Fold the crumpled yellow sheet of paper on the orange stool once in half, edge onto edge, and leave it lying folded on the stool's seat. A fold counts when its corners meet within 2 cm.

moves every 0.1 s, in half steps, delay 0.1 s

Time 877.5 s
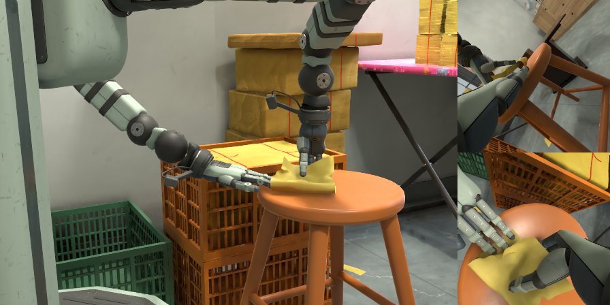C512 R532566500486582444516557580038t513496605i517546606m503546605r489546602e545473454 L502582501540591494411540522025t547413562i522379581m504371586r485378582e408505526

Lm498504505
hold
hold
Li501511511m498504504
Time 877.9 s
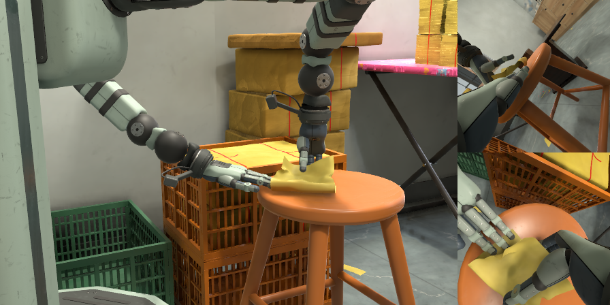C512 R532566500486582444516557580050t513483601i517546606m503546605r489546602e545473454 L502582501540591494411540522025t547413562i522379581m504371586r485379582e408505526

Lm498504505
hold
Li501510510m498503504r500499497
R500498503e499508502 L493512500i501511510r500499497
R504494518 L493506500r500499497
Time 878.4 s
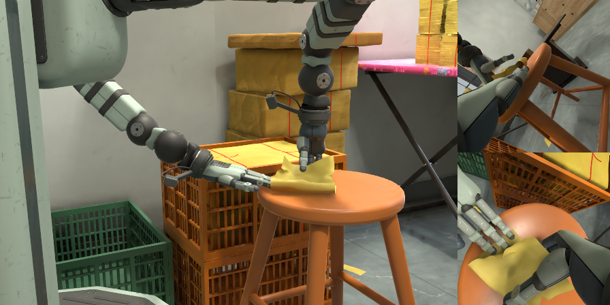C512 R532566500486582444516557580051t513483600i517546606m503546605r489546602e545473454 L502582501540591494411540522025t547413562i522379581m503371586r485379583e408505526

R510488537 L494500501m499504504r500499496
R513480549503498500500 L492494501i501510509m499502501r500498497
R514472552507496498500 L488490503m499502501
R515462548515488493500 L474492505i501506506m499500499r500500501
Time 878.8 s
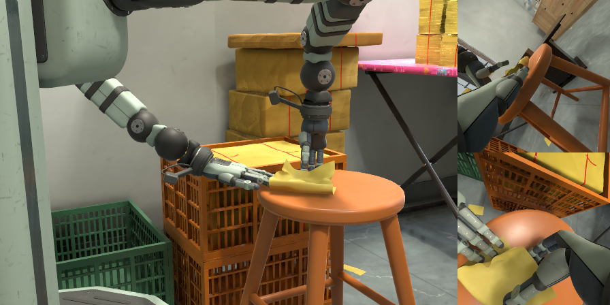C512 R534564507486582445516557581051t513483600i517546606m503546605r489546602e544473459 L502580501539592494411539522022t547413562i522383585m503374589r485378581e408503526

R516456542524482491500 L460492510i501504504m499499498
R513456529529476491500 L457484511502500501500i501502502m501497496
R508460516526474495500 L467472508501500498500i500501500
R507462508527472497500 L483454503503500492500i499496497r500500499e475476521
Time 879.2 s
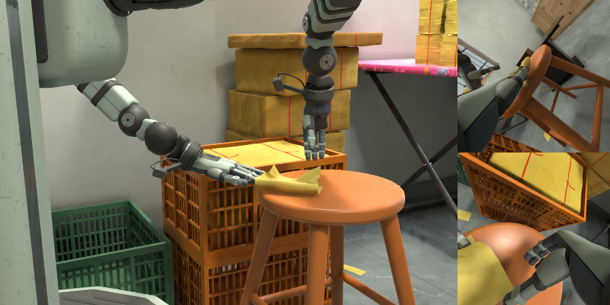C512 R537556516496590457508543590051t513483600i517546606m503546605r489546602e544469457 L495578503537593495410538522019t547413562i523387589m502376592r485378582e403499531

R508464503526472499500 L500440497504500491500i499494494m501496496e483476517
R506468499523472502500 L528446489503500490500i499494494r500500499
R504470501522470504500 L553462482502500491500i500497496m500497496
R506476499522468504500 L568482478499500494500i500497496m500497497r500500501
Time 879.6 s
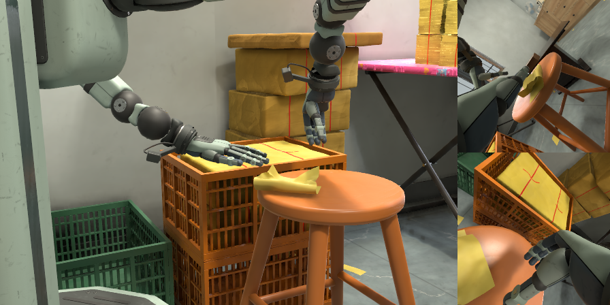C512 R539549518504596474489526596051t513483600i517546606m503546605r489546602e547468446 L495568503543590497412542523022t547413562i522383585m504373589r485378581e400495534

R508476499519468504500 L573494479498500496500
R508478496518468506500 L573506479498500496500
R508480496518468506500 L572514483498500496500m500498497r500501500
R506482495517466507500 L569526484m500498497r500499498
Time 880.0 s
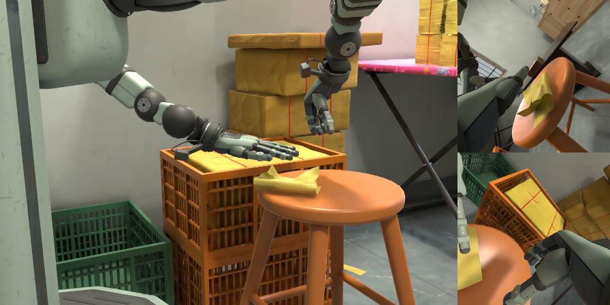C512 R541545518504599489465512593051t513483600i517546606m503546605r489546602e548469438 L511566498546589496414545522023t547413562i522382585m504372587r485378582e411497527

R505484496514468508500 L562530486498500499500r500500499
R504490498509480504500 L537520490m500498497
L512506497m500498498
Lm500497496
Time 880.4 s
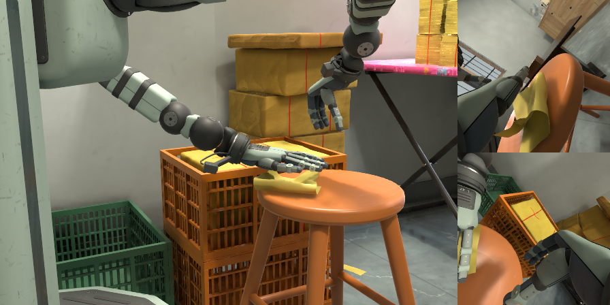C512 R542542518500600500447500584051t513483600i517546606m503546605r489546602e548469435 L523571495547588495414546522023t547413562i522382585m504372588r485378581e421503516

Li500501500m500498497
Li500498497m500498497e497510498
L498500499m500498498e490520497
Lm500498498e485528497
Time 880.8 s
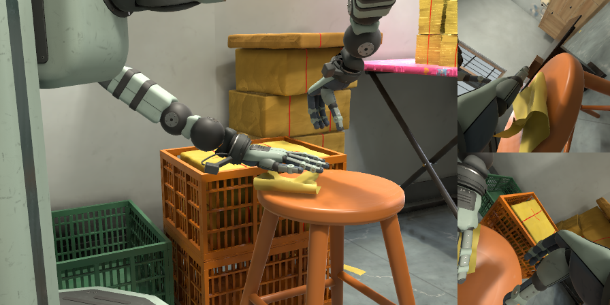C512 R542542518500600500446500584051t513483600i517546606m503546605r489546602e548469435 L524572496547588495414547522023t547413562i522383586m504372587r485378581e421504516

Lm500498498e484530495
Lm500498498e483530493
L498498499500500500500e485530489
L499506502499500502500e491526486
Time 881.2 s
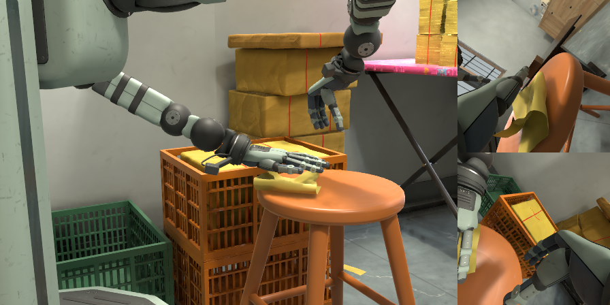C512 R542542518500600500446500584051t513483600i517546606m503546605r489546602e548469435 L524572495547588495414547522024t547413562i522382585m504370585r485378581e417510515

L498516506497500500500m500501500
L498524506497500500500m500501501
L498524503m500502502
L497522498m500501501
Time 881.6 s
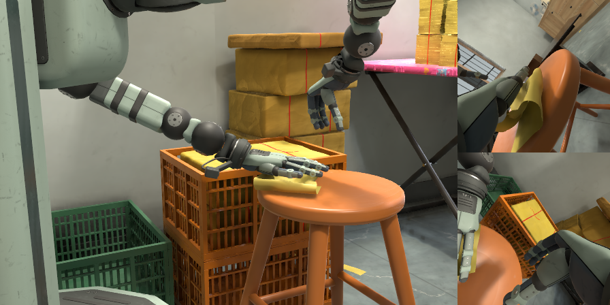C512 R542542518500600500446500584051t513483600i517546606m503546605r489546602e548469435 L523575497546588494414546521024t547413562i522382585m504370585r485378581e416514513

L496518495
L494514491
L493514490
L493514490
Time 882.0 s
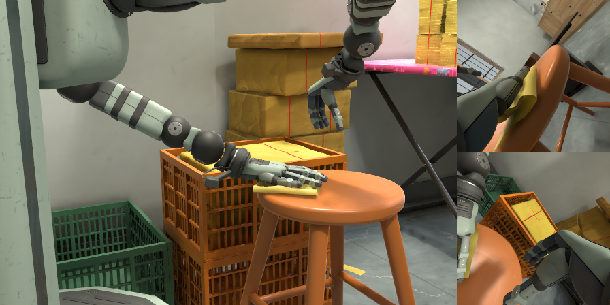C512 R542542518500600500446500584051t513483600i517546606m503546605r489546602e548469435 L523579496546588493414546521024t547413562i522382585m504371586r485378581e417516510

L493514490i500501500
L493516492t500500501i501498497
L494518495t501501502i501497496
L494518495i501496495
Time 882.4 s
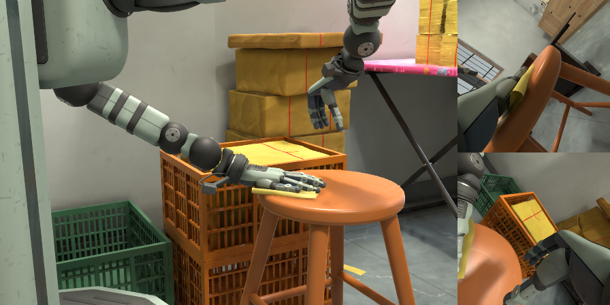C512 R542542518500600500446500584051t513483600i517546606m503546605r489546602e548469435 L522582494547588493414547520022t545411561i522382585m504371586r485378581e417518509

L492518497t503502502i501500498
L494518498t502502503i501499498e501512486
L494516498i501499497
Lt503503503i501499497
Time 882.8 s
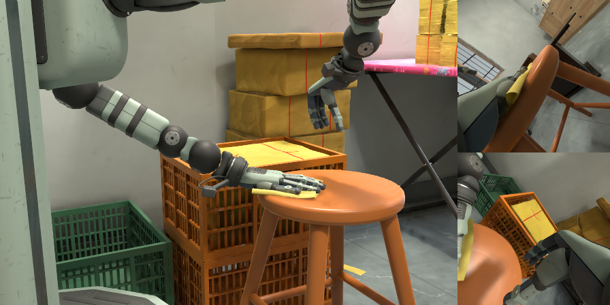C512 R542542518501600500446500584051t513483600i517546606m503546605r489546602e548469435 L522582494547588492415548520023t544411561i522380582m504371586r485378581e417519507

Lt503503503i502499497
L494516498503500502500t504504504i502499496
Lt505504504i502499495
Li502498493
